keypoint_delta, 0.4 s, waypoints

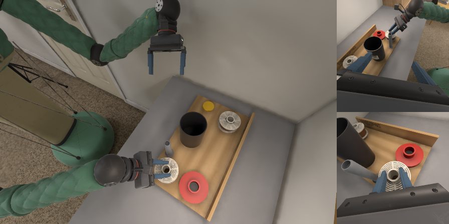R -49 619 98, 72 68 11, 15 0 -99, 34. L -37 442 413, -7 62 -78, -96 17 23, 110. Camera 719, -6 88 48, 100 6 0

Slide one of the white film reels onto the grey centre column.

R502367509503499476495500543 L500500500500500500500500500
